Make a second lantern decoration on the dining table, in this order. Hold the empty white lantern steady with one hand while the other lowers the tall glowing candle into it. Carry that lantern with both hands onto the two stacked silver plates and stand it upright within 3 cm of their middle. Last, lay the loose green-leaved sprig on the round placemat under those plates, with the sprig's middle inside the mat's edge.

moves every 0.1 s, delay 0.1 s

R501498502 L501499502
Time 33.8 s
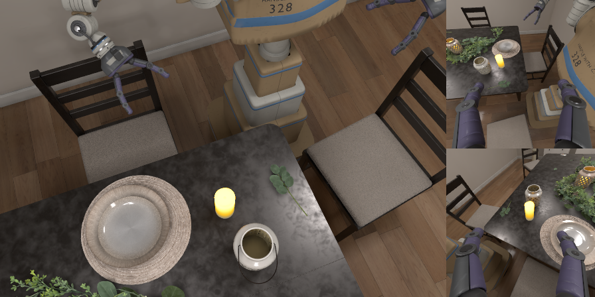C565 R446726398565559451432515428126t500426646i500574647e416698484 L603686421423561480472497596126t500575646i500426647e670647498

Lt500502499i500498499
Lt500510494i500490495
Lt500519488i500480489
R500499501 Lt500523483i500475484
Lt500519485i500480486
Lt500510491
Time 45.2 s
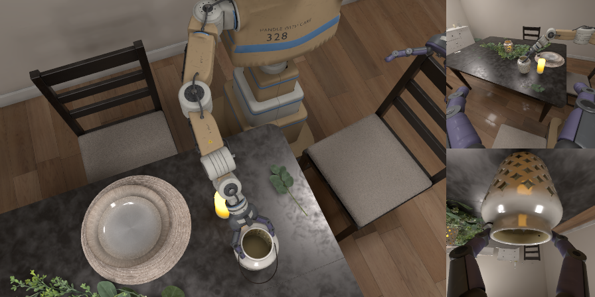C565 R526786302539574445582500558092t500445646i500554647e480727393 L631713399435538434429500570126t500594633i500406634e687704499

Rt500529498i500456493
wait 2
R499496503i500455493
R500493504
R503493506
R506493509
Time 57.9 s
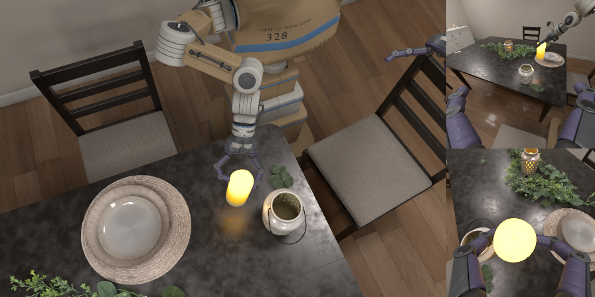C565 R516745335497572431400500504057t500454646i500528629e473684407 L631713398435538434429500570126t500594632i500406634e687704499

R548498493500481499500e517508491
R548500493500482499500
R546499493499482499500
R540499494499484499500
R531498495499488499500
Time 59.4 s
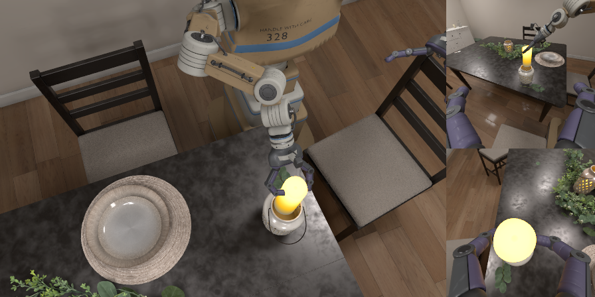C565 R548745330525572435407500464057t500454646i500528629e484688403 L631713398435538434429500570126t500594633i500406634e687705499

Re503507502 L499508501e500514495
Re503506502 L499509501e500514495
R498497502e503508502 L499511501e500516495
Re503509503 L499513501e500518495
Re504510503 L499514501e500519495
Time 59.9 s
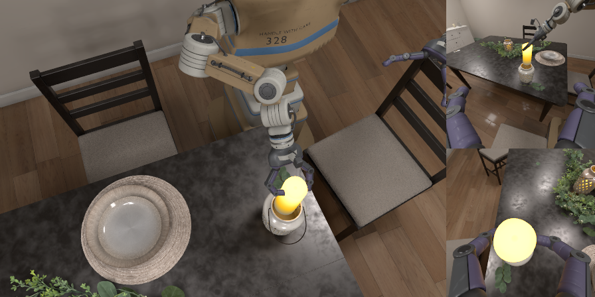C565 R548744330525572435407500464057t500455646i500529630e484691404 L631719398435538434429500570126t500594633i500406634e688713498

Re505511503 L499515501e500520495
Re506512503 L499518501e501522496
Re506513504 L499519501e501522496
R499497501e507513504 L499520501e501523496
Re507514504 L498520501e501524496
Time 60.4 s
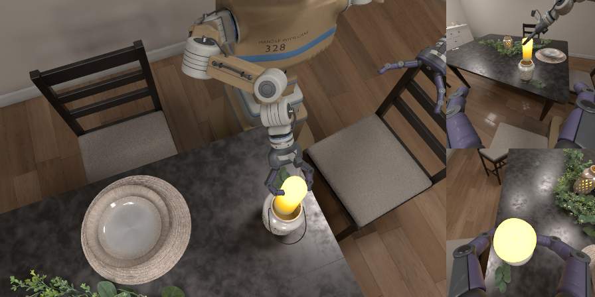C565 R548744330525572436407500464057t500455646i500529630e486697407 L631729398435538434429500570126t500594632i500406634e688725497

Re508514504 L498521501e501525496
Re508514504 L499522501e501525496
Re508513504 L499522501e501525496
Re509514504 L499522501e501525496
Re510514504 L499521501e501524496
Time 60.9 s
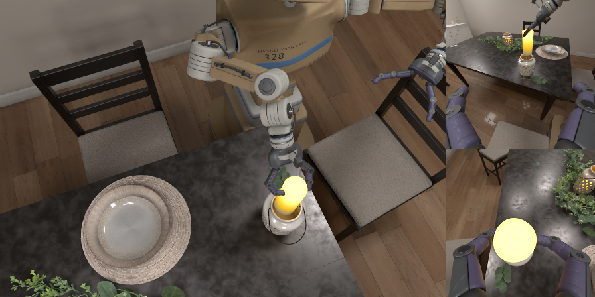C565 R548744330525572435407500464057t500455646i500529630e489703409 L631741398435538434429500570126t500594633i500406634e689737496

Re511514504 L499519501e501523495
Re511514504 L498518501e501522495
Re512515504 L498519501e501523495
Re513515504 L499518501e501523495
Re514515505 L499517501e501522495
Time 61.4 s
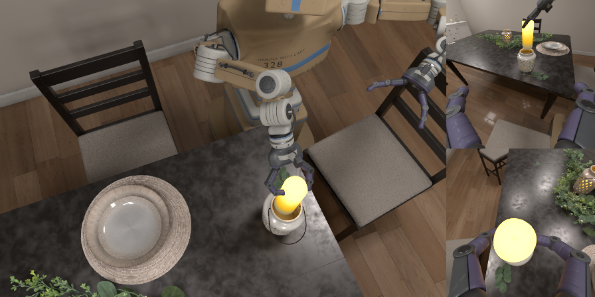C565 R548744330525572436407500464057t500455646i500529630e493710411 L631752398435538434429500570126t500594632i500406634e690749495

Re516516505 L499518501e501523495
Re517517504 L499518501e501524495
Re518516504 L499517501e501522495
Re519516504 L498517501e501521495
R498500502e520517504 L498515501e501520495
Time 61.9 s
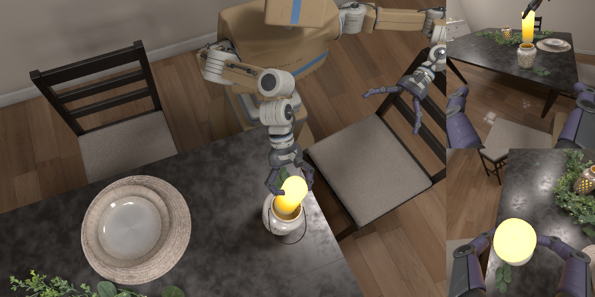C565 R548744330525572436407500464057t500455646i500529630e501717414 L631762398435538434429500570126t500594633i500406634e691761493

Re524521504 L499514501e501521494
R499500501e527522504 L499511501e500520494
Re522518503 L499509501e500516494
Re516514501 L498507501e500512495
Re510511499 L498505501e500510496
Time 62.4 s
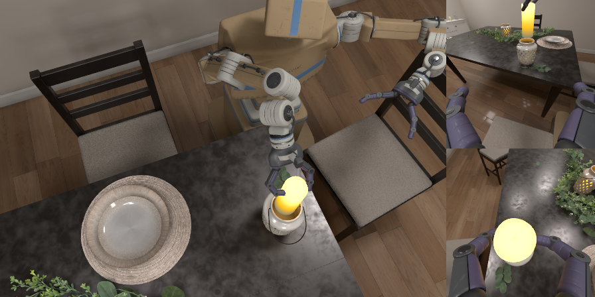C565 R548744330525572436407500464057t500455646i500529630e511725417 L631769398435538434429500570126t500594633i500406634e692769492

Ri500483496 L498504501e499508495
R498501501 Le501506496
hold
R498501501 L499498500
hold
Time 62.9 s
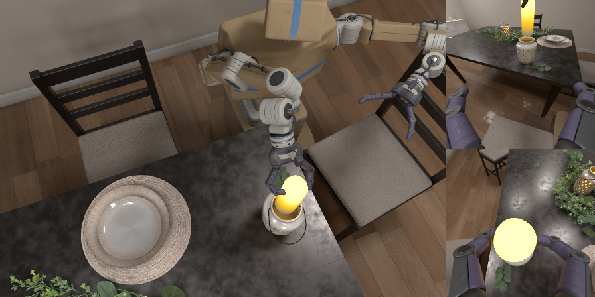C565 R548743330525572435407500464057t500455646i500529631e512727417 L631770399435538434429500570126t500594633i500406634e692771491

hold
hold
hold
L483497491499498500500i500502501
L467494481498495501500t500494503i500511506
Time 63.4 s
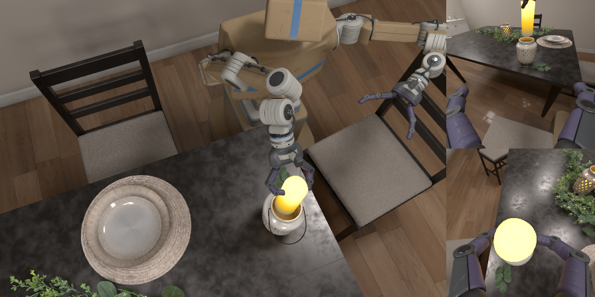C565 R548744330525572435407500464057t500455646i500529631e512727417 L631769398435538433428500570126t500594633i500406634e691771490

L500499499500500500500t500498501i500505503
L500499499t500492505i500514507
L500499499t500487507i500522509
R499499501 Lt500484508i500526509
Lt500487506i500520506
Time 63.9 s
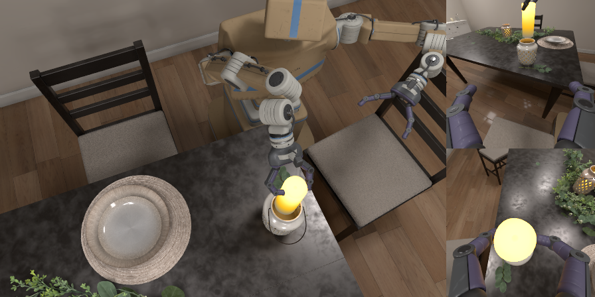C565 R548744330525572435407500464057t500455646i500529631e512727417 L630769398436537433428501569126t500583639i500425643e691771490

L499499500500500500500t500492504i500512503
Le500497502
Lt500498501i500503501
Lt500499500e499492505
L498497503
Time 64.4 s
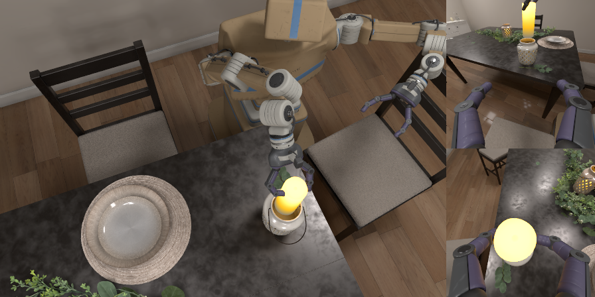C565 R548744329524572436407500464057t500455646i500529631e512726417 L630769397436537433428500569114t500571644i500441647e691769491

R497498503
hold
R498500501
Lt500517493i500477493
Lt500507500i500481497
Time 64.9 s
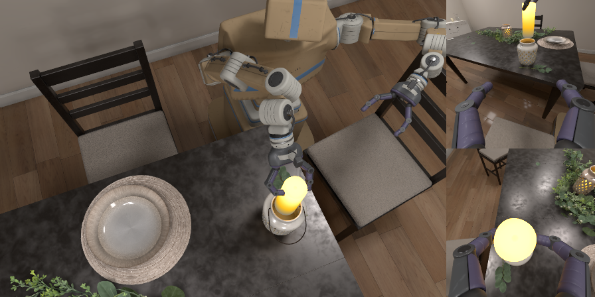C565 R548744330525572435407500464057t500455646i500529631e511726417 L630769398436537433428501569114t500571644i500441648e691768492

Lt500515494i500472490
L499499501t500510494i500481490
hold
Lt500506495
Lt500502498
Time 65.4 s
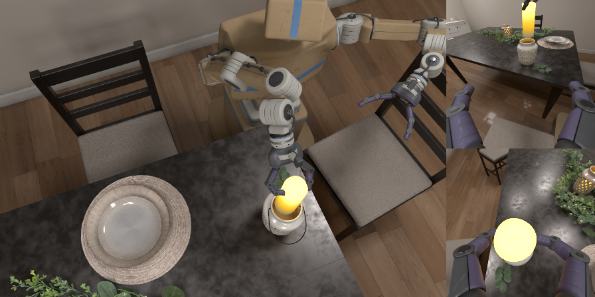C565 R548744330525572435407500464057t500455646i500529631e511726417 L630769398436537433428501569126t500591635i500410636e691768492

hold
hold
hold
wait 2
L498498501
L498497501
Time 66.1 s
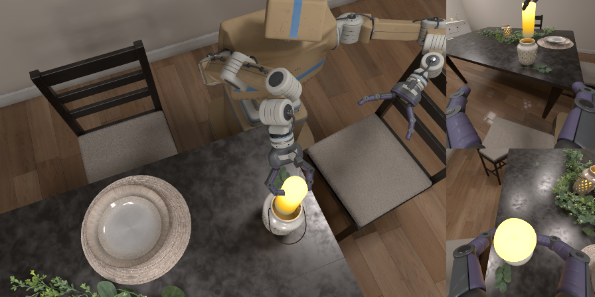C565 R548744330525572435407500464057t500455646i500529631e511726417 L630769398436537433428501569126t500592634i500408635e691768492

L498489501
L499477501501499501500
L498465500
L497458500502499502500
L492463497502498502500
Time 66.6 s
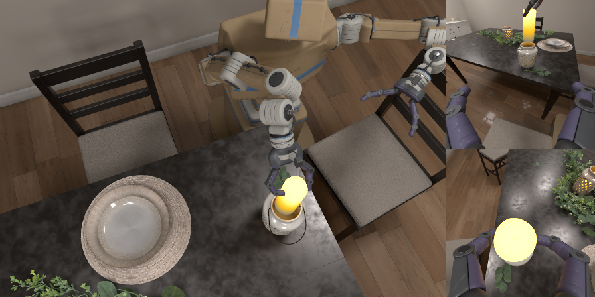C565 R548744330525572435407500464057t500455646i500529631e511726417 L630759398436537433427499569126t500592634i500408635e689762489

L487472493501497501500
L479484487499495501500
L472493482499494501500
L464503477499493501500
L459509473498492501500
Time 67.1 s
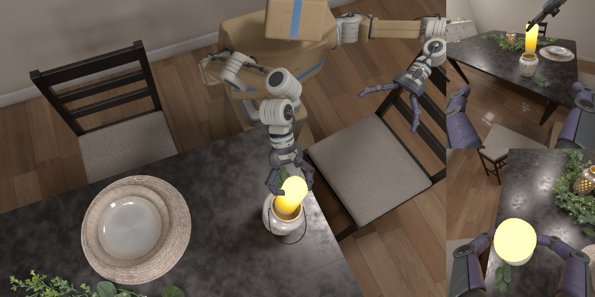C565 R548744330525572435407500464057t500455646i500529631e512726417 L621749391440536429423496563126t500592634i500408635e683755479

L455512470497491501500
L453513469497490500500
L454513470497491500500
L454514470497491501500
L455516470497491501500
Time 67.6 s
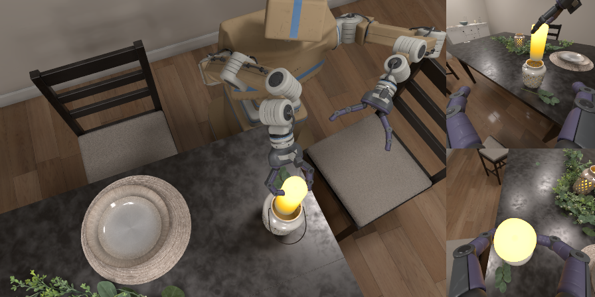C565 R548744330525572435407500464057t500455646i500529631e511726417 L598756375452533419414498551126t500592634i500408635e669753461

L455519471497492501500
L458523473497495501500
L461528475497497501500
L466536478496500501500
L472543483496504502500
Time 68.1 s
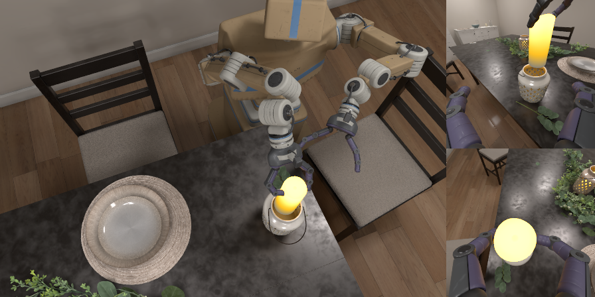C565 R547744330525572435407500464057t500455646i500529631e511726417 L577768360459529413409498542126t500592634i500408635e652759446

L481548489495508502500e501535489
L487552493495511502500e507530496
L491551496496513501500e506524498
L493543498496512501500e503519498
L496528499497508501500e500513498
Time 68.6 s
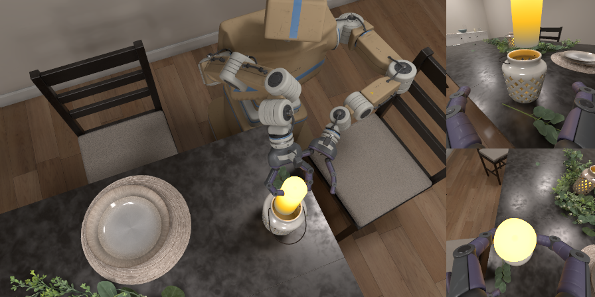C565 R547744330525572435407500464058t500455646i500529631e511726417 L567793355445522420417500556126t500592634i500408635e653772443

L499511500
hold
L500499502
L500500500t500497503i500503503
L491504488t500495504i500505504e483498493
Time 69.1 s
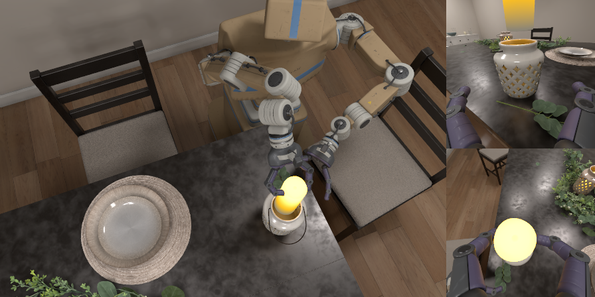C565 R547744330525572435407500464057t500455646i500529631e511726417 L566798354441520422420500560126t500592634i500408635e652773443

L481509473t500495504i500505504e462495486
L474511465e448498483
L474511465t500494503i500509504e448511486
L478509471t500497502i500503502e454518490
L483507478t500494503i500510505
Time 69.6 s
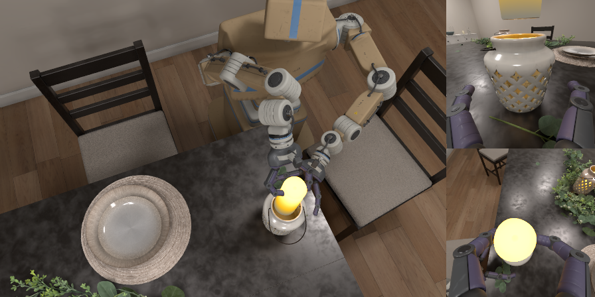C565 R547744330525572436407500464058t500455646i500529631e512726417 L556804339440520422421500561126t500585639i500416640e630775436

L491503488t500488505i500519507
L497500496t500501499i500498499
R501499503 Li500493497
Lt500508497
hold
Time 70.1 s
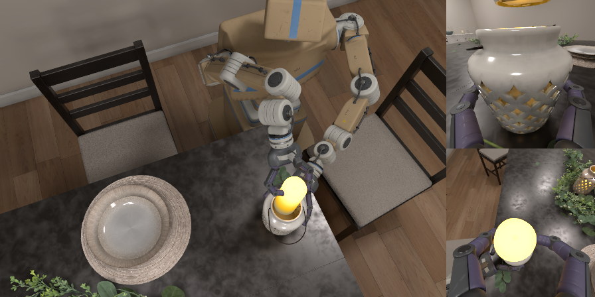C565 R547744330525572435407500464058t500455646i500529631e512726417 L553806334441520422420500560126t500583640i500419642e625778435

hold
L501498502
L502498503
hold
L501498502
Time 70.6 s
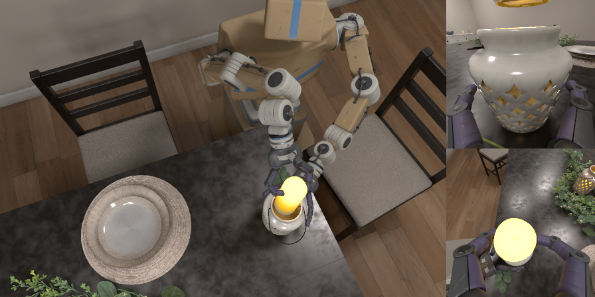C565 R547744330525572436407500464058t500455646i500529631e512726417 L553806334441520422420500560126t500585640i500416641e625777435

hold
L500498502
Lt500491505i500505503
hold
hold
Li500504503
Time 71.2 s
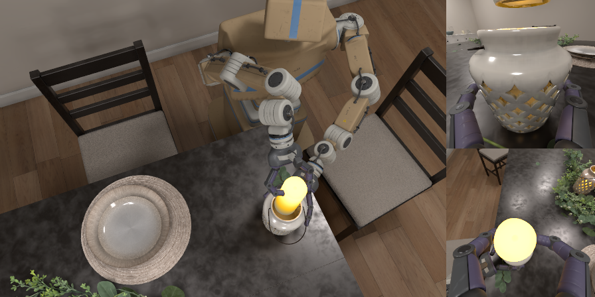C565 R548744330525572436407500464058t500455646i500529631e512726417 L553806334441520422420500560126t500577645i500420643e625777435

Lt500499501i500504503
Lt500501500i500504503
Lt500504498i500507502
Li500508501
hold
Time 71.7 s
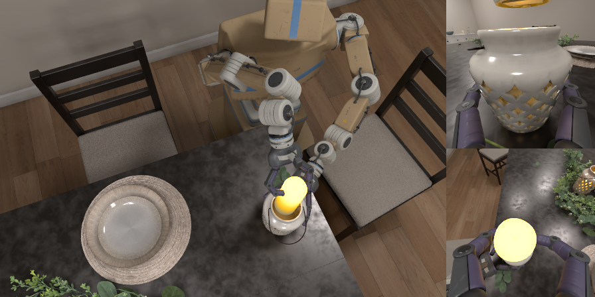C565 R548744330525572436407500464058t500455646i500529631e512726417 L553806334441520422420500560126t500579644i500428647e625777435

Li500504500
Lt500494503i500502501
Lt500490505i500508503
Lt500489504i500511503
Lt500492503i500512503
hold
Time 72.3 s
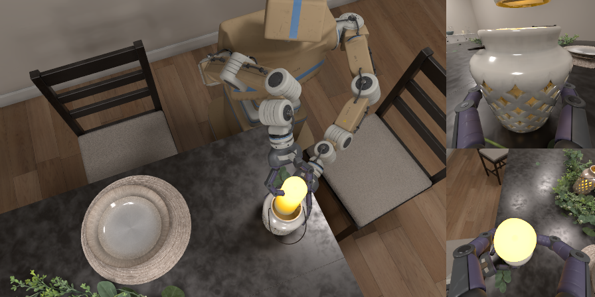C565 R548744330525572436407500464058t500455646i500529631e512726417 L553806334441520422420500560125t500573647i500431647e625777436

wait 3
R500504501502500497500
R501510499503500495500e488502491
R500517499e477500490
R500521502
R500529503
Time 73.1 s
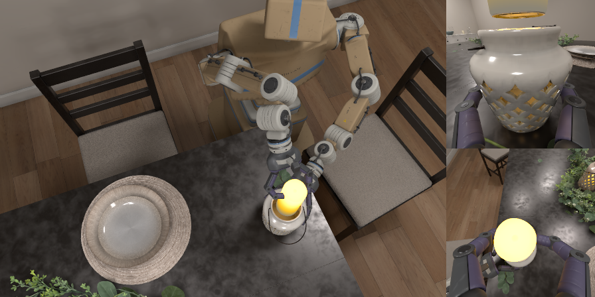C565 R548749329528573437407505464057t500455646i500529631e503725414 L553806334441520422420500560125t500573647i500431647e625777436

R500535503
R500542503
R500545503
R501542503
R500535502
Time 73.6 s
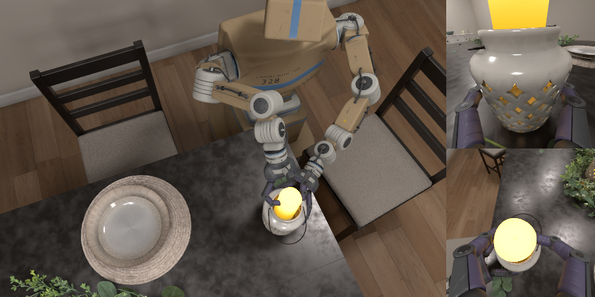C565 R548770329528573437407505465057t500455646i500529631e487732406 L553806334441520422420500560125t500573647i500431647e625777436

R501526502
R500520502
R501509502
R500502502
R500498502
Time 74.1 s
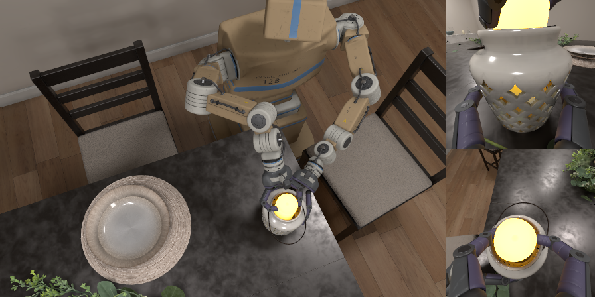C565 R548781329528573437407505464057t500455646i500529631e484736403 L553806334441520422420500560125t500573647i500432647e625777436

hold
Rt500516498i500487497 Lt500496501i500508502
Rt500505500i500495500 Lt500499501i500503501
Rt500499500i500501500 Lt500501500i500499500
Rt500497500i500503499 Lt500503499i500497500
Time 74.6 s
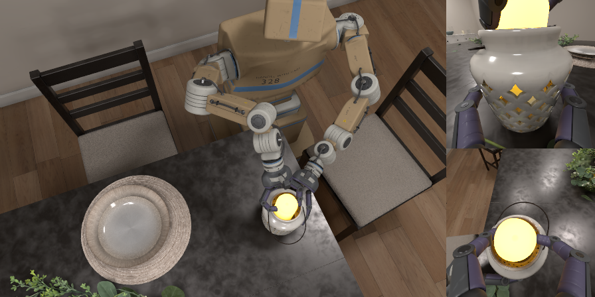C565 R548781329528573437407505464059t500454646i500530632e484736403 L553806334441520422420500560126t500574646i500431647e625777435

Rt500495501i500504502 Lt500505497i500495499
Rt500488501i500517516 Lt500511493i500488495
Rt500483500i500515515 Lt500507496
Rt500480498i500510510
Rt500481496i500504502
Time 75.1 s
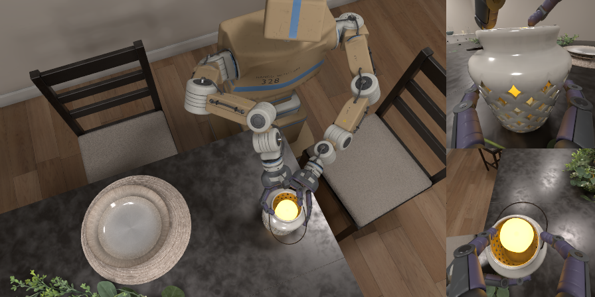C565 R548781329528573437407505464086t500444648i500547646e483736403 L553806334441520422420500560126t500584641i500420643e625777435

Rt500489497 Lt500499500
Rt500504500
Rt500512501
Rt500515501
Rt500513500
